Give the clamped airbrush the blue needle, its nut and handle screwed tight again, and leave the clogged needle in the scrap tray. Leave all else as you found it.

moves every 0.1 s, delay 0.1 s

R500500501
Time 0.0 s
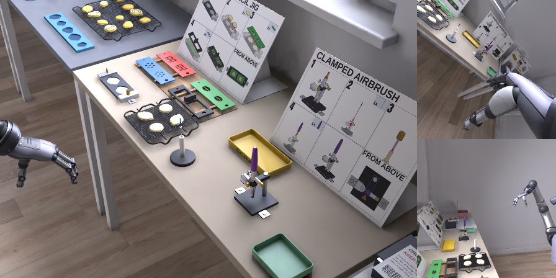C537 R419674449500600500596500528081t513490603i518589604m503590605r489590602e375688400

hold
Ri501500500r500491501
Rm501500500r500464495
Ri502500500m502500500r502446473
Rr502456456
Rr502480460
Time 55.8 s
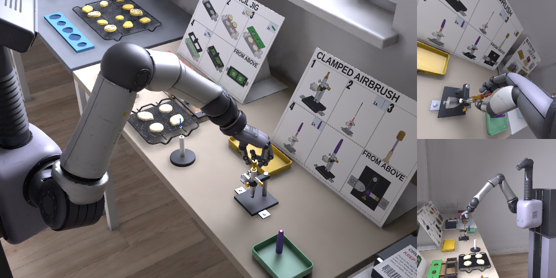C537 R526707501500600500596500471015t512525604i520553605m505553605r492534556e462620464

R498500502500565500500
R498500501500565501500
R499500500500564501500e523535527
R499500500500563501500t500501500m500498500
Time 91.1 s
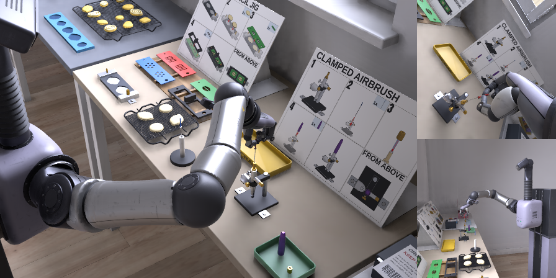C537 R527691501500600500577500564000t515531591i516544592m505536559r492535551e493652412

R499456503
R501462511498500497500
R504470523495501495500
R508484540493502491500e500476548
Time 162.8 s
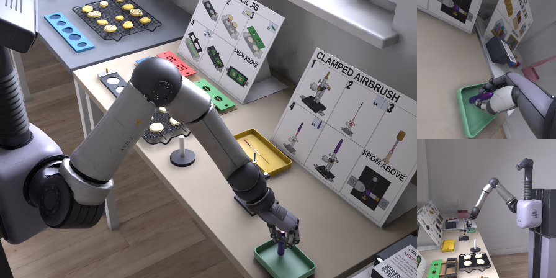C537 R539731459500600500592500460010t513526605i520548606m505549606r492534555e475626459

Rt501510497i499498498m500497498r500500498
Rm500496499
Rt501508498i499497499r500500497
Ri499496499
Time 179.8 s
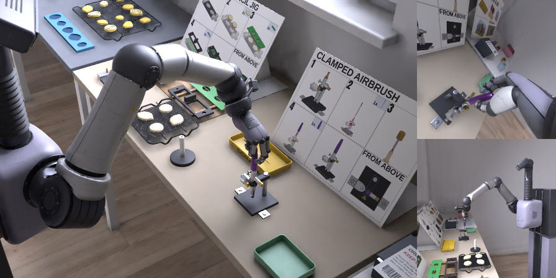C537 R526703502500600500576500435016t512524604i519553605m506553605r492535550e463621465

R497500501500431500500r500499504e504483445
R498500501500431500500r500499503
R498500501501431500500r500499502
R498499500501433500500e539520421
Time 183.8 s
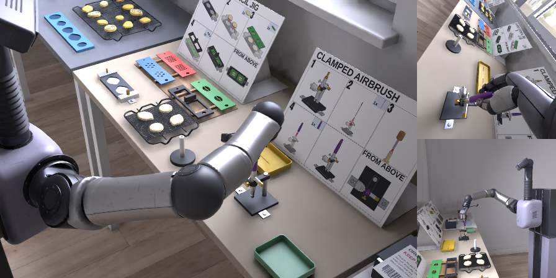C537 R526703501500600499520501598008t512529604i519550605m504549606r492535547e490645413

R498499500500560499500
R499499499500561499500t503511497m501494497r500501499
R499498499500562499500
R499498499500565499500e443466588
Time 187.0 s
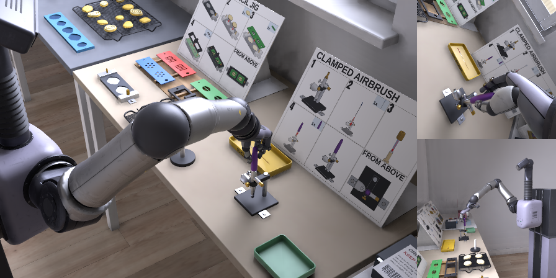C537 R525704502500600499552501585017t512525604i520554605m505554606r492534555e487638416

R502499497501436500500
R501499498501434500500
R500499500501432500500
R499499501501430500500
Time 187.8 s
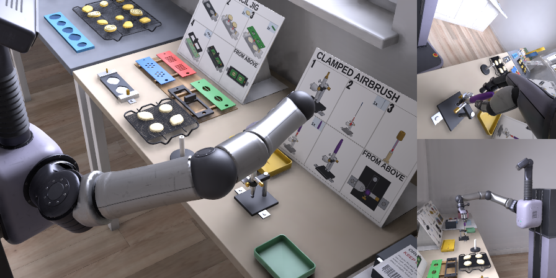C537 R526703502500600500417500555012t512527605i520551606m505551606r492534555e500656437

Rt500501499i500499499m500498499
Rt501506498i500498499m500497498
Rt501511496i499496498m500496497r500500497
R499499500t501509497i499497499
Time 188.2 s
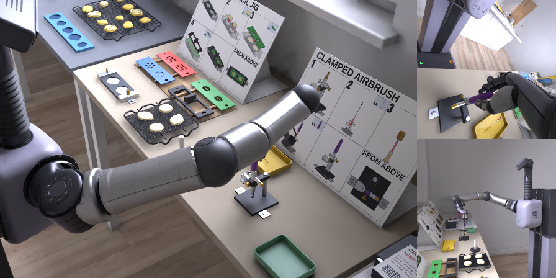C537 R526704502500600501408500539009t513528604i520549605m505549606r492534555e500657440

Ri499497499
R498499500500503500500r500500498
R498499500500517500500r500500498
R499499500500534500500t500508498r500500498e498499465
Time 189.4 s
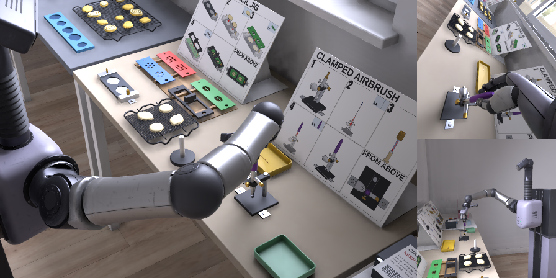C537 R526704501500600499521501598008t512529604i520549605m505550605r492535548e490644414

R498498500501560499500
R499498499501561499500e439427577
R499498499500563499500t503512496i499497499
R500498499500565499500
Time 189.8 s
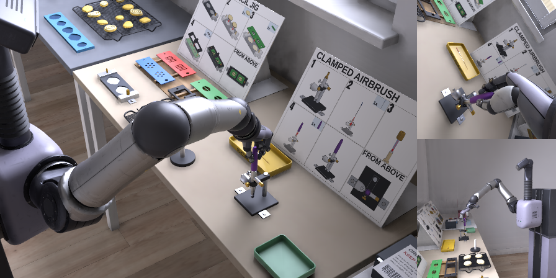C537 R525704502499600500580501560008t511529604i520548605m505550605r492536547e471619436

R500498499500567498500e457488579
R500499500499568498500
R500499500499568499500t501510497i499494498
R499499500499568499500e497520552
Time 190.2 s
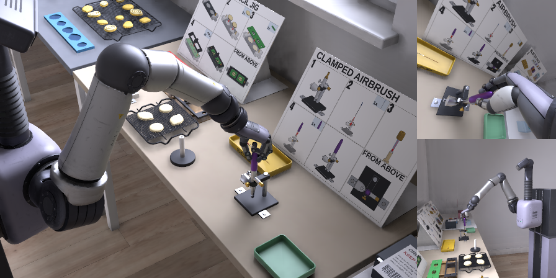C537 R525704502499600500599501485008t513529604i520550605m505549605r492536547e460617461

R499499500500568499500
R499499500500568500500
R499499500500568500500e521535534
R499499500499567500500
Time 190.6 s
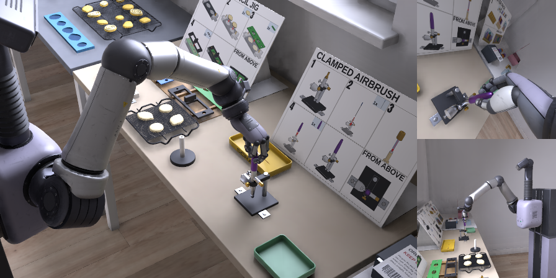C537 R526704502500600501557501418008t513528604i520548605m505548605r492536547e463627475

R499499500499564500500t500507498i499498499m500497499
R499499500500558500500t500501500i500499500m500499500
R499499500500537500500t500498500i500501500m500501500
R499499500500503500500t500497500i500503500m500502500e504502498
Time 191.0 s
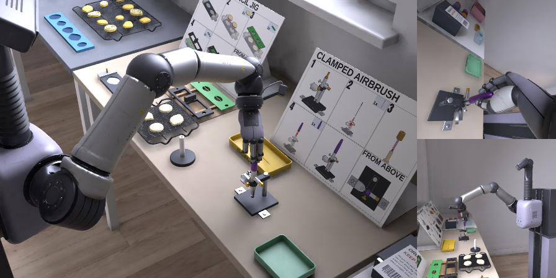C537 R526704502500600500487500401009t513528605i520549605m505549606r492536547e472639481

R498499500500470500500t501497500i500504500m500503500e487482494
R498499500500447500500i500503500m500503500
R498498500500436500500m500502499
R498498500499431500500i500501500m500502500r500499503e471462474
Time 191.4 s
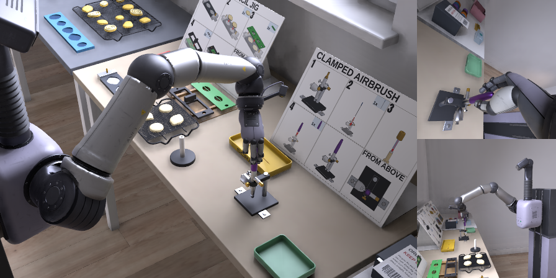C537 R526704502500600500520500402016t513524605i520553605m505553606r492536547e466631478

R498498500499430500500t499500500m500501500r500498505
R498499500500430500500i500501500r500498505
R498499500500430500500r500499505e491472454
R498499500501431500500
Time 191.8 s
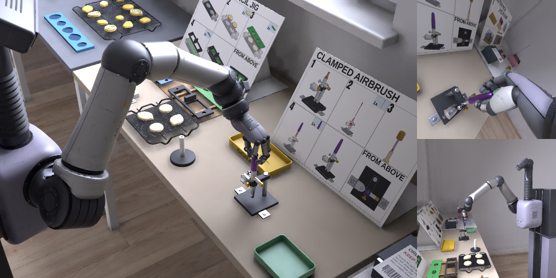C537 R526704501500600500586500449017t513524605i520554605m505554605r492534552e459619465

R497499501501431500500
R498500501501431500500r500500501e527497431
R498500501500432500500r500500501
R499500500500436500500
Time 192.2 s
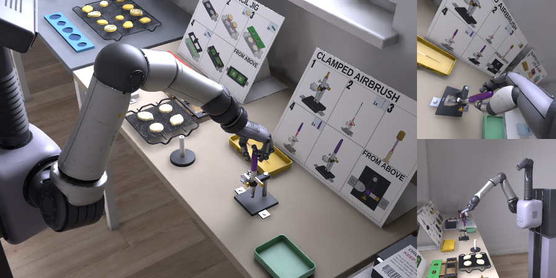C537 R525704501499600500596501529017t512524605i520554605m505554605r492534555e467617443

R500499500501439500500
R500499501501441500500e560575421
R500499500501442499500
R501499498501441499500
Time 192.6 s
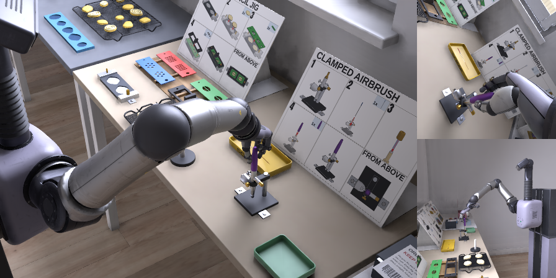C537 R525704502499600499552501585017t512524605i520554605m505554605r492534555e486638416

R501499498501439500500
R501499498501436500500
R500499500501433500500
R499499501501431500500
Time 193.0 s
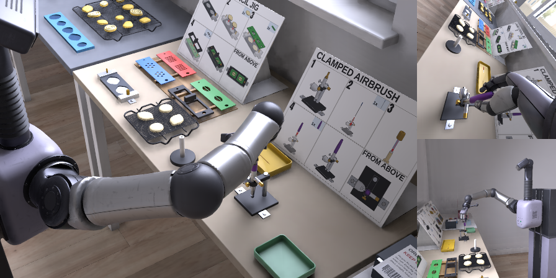C537 R526704501500600499483501598017t512524605i520554605m505554605r492534555e496653418

R499499502501430500500
R498499502501436501500t500506500i500496500m500495500
R498499502501451501500
R498499501501468500500t500506500i500495500m500495500
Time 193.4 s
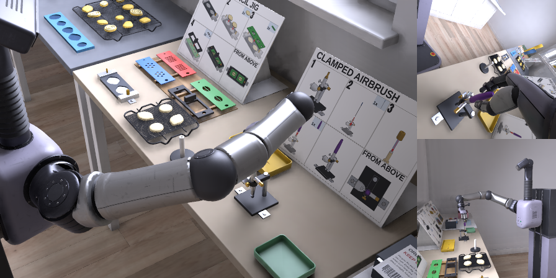C537 R526704501500600500418500557013t512527605i520552605m505552606r492534555e500656436

R498499500500483500500t500501500i500495500m500499500
Rt500503499i499500500m500499499
Rt500508497i499499499m500497498r500500499
Rt501513496i499497499m500495498r500500498
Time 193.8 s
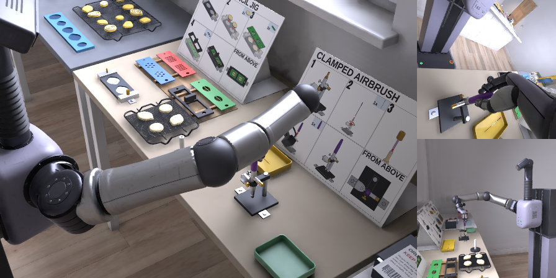C537 R526703502500600500408500539010t513527605i520549606m505550605r492534555e500657441

Rt501515495i499495498m500494498r500500497
R498499500500502500500
R498499500500514500500r500500498
R499499499500530499500r500500498e499499467
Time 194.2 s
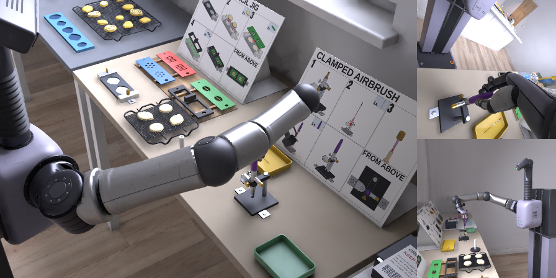C537 R526704502500600500408500540008t513529605i519549605m506549605r492534553e500656439

R499499499500547499500r500500498
R499500499500558500500
R498500500500564500500t501513496m499493497r500500498
R498500500501566500500
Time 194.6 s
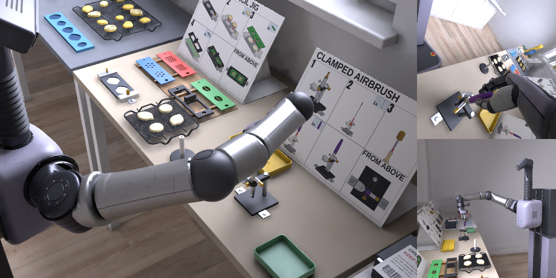C537 R526704501501600499443501582008t513530604i520550605m506550606r492534550e497654423

R498499500501565500500e481484461
R498499501502563500500t501512496r500501498
R498500502502561500500
R498500502501560499500e464435521
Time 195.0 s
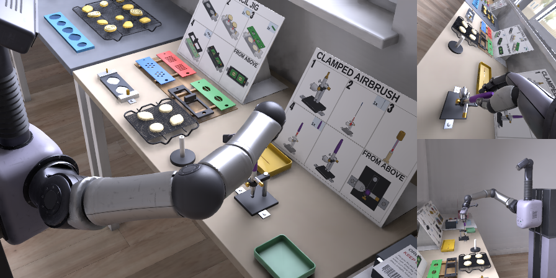C537 R526704501500600499516501599008t513530604i520550605m505550606r492534548e490646413

R498499501501559500500
R499499500501560500500r500501499
R499499499500561499500
R499499499500564499500
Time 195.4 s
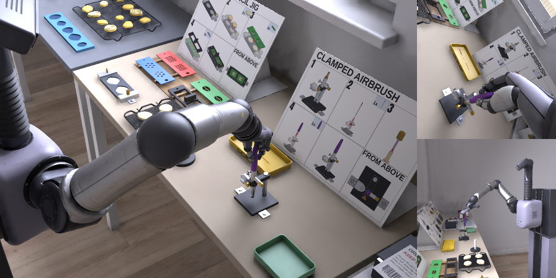C537 R525704502499600500576501565008t511529604i519549605m505550606r492535547e473621433

R500499500500566499500e453480582
R500499500500568499500
R500499500499568499500e483509561
R499499500499567499500
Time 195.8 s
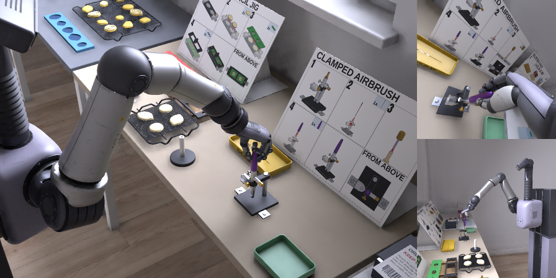C537 R525704502499600501600501492008t513529605i520550605m505549605r492536547e460617459

R499500500499567499500e503523547
R499500500499567499500
R499500500500567500500
R499500501500566500500t505513496r500501500e525537529
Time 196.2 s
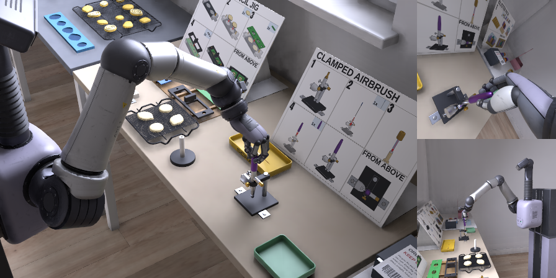C537 R525704501500600500563500423007t509529604i520549605m505548605r492536547e463626474

R499500500500564500500t504509498i500497499m500497498
R499500500500559500500t502502500i500499500m500499500r500499500
R500499500500544500500t501498500i500501500m500502500r500499500
R500500500500511501500t502496500i499503500m500503500
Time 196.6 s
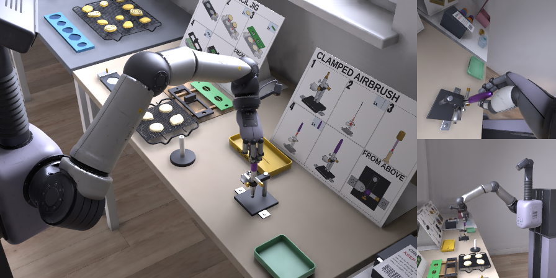C537 R525704502501600500495500400006t507530604i520550605m505548605r492536547e471637480

R500500500500479501500t502495500i500503500m500504500
R499499500500454500500i500503500e479473490
R499498500500442500500i500501500m500503500
R498498500500437500500t502499500r500499503
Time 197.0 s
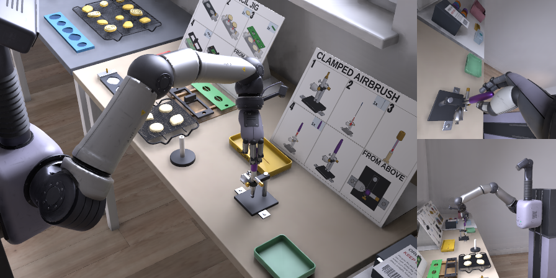C537 R526704502500600500518500402015t509525604i520553605m505552605r492535547e466631478

R498498500500435500500t503499500m500502500r500499504e477465470
R498499500500435500500i500501500r500499505
R498499500500435500500t502500500r500499505e490472459
R498499500500436500500r500500505
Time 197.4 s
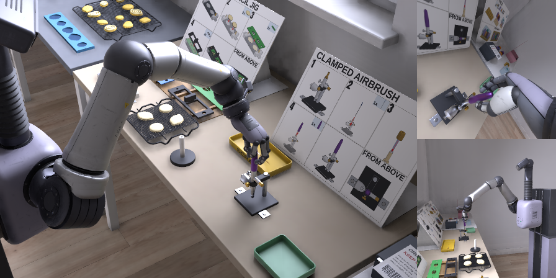C537 R526704501500600500582500442017t511524604i520554605m505554605r492534551e460620467

R498499500500436500500e506484449
R498500500501436500500
R499500500501436500500
R499500501501436500500
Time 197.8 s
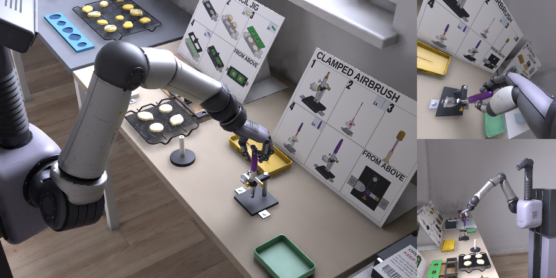C537 R525704501500600499599501515017t512524604i520554605m505554605r492534555e464616448

R499499501501438500500
R500499501500439499500
R500499500500442499500t501502500i500497500m500497500e558578424
R501499499501452499500t501504500i500496500m500496500
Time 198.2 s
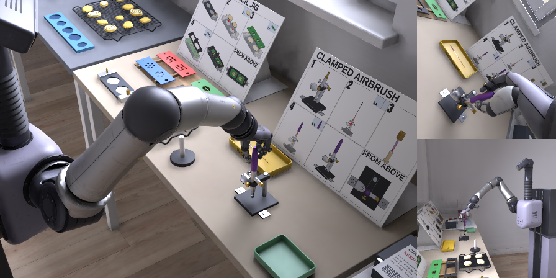C537 R525704502500600499563501578017t512524604i520554605m505554605r492534555e483633420

R502499498501464500500i500496500m500496500
R501499498501479500500t500504500i500496500m500495500
Rt500499500i500495500m500495500
R499499500t500502499i500499499m500499499
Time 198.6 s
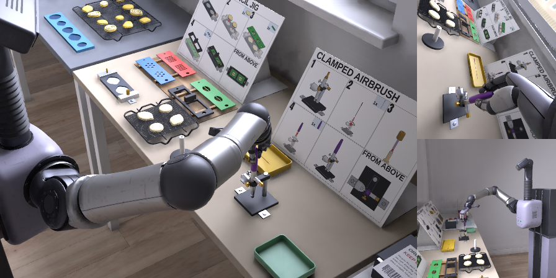C537 R526704501500600500528500596010t513527604i520551606m505550606r492534555e490646412

R499500500500499500500t500507498i499497498m500498498r500500499
Rt501512496i499495497m500496497r500500497
hold
Rt500510497i499494498
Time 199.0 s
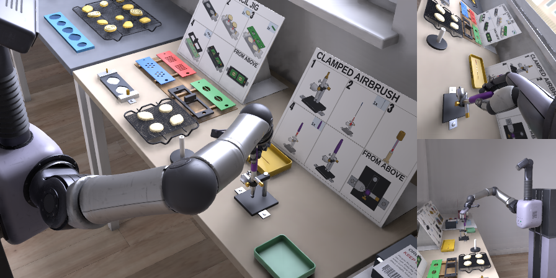C537 R526704501500600500526500597009t513529604i520550605m505550605r492534554e490646412

Rm500495498r500500498
Rr500500498
R499499501t500509497r500500498
hold
Rr500500498
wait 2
Rt501512496i498494498m499494497r500501498
Rt501514495i498493498m499493497
Ri498492498
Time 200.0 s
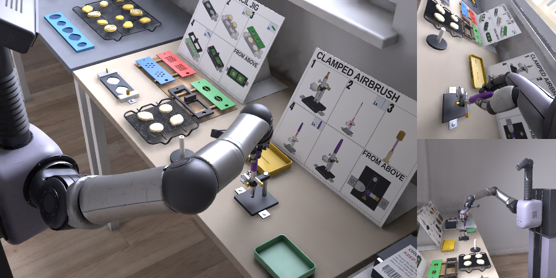C537 R526704501500600500526500597008t513529604i520550605m505549605r492535548e490646413

Rt501514495r500501499
Rt500509497i499495498m500495498
R500500501500501500500
R499500500500507500500
R499500500500515500500t500510497
R499500500500525500500e486472510
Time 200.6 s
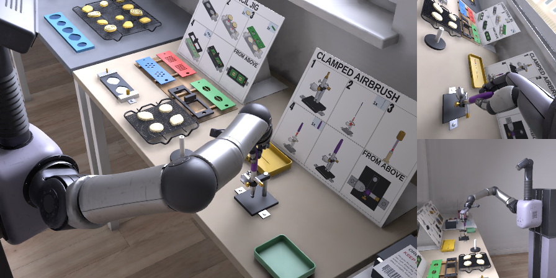C537 R526704501500600500533500594008t513529604i520550605m505549605r492536547e489644413

R499499501499532500500
R499499501500536500500
R499499500500537500500e468452541
R499499500500538500500t503511497
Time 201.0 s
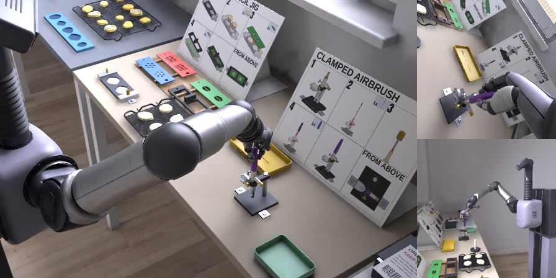C537 R525704502500600500567500574008t510529604i520548604m505550605r492536547e481629423

R500499500500538500500t505511496m500494497e466465550
R500499500500539500500t506512496i499495499m500493497
R499499500500539499500t507513495m500492496
R499499500500538499500t507514495i499494498e477488544
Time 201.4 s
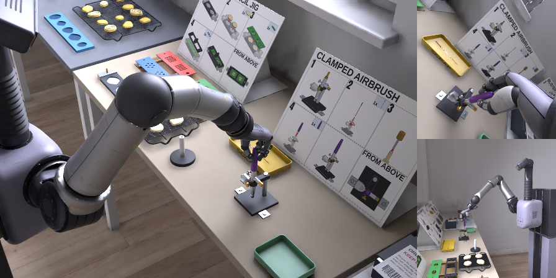C537 R525704502500600500593500538007t509530603i520549605m505550605r492536547e469618440

R499500500500537499500
R499500501500533500500i498492497m500494497
R499499502500527500500t508513496
R498499502500517500500
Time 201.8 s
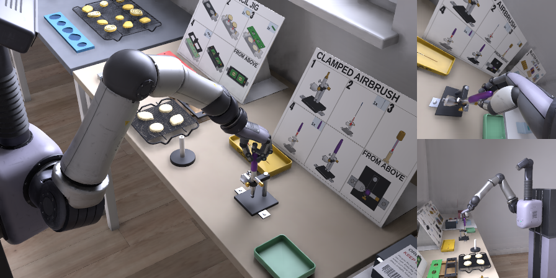C537 R526704501500600500600500499005t508530603i520549605m505547604r492536547e464617452

Rt510514495i498491497
hold
hold
R499500503500500500500t511514495i497490496m500497499
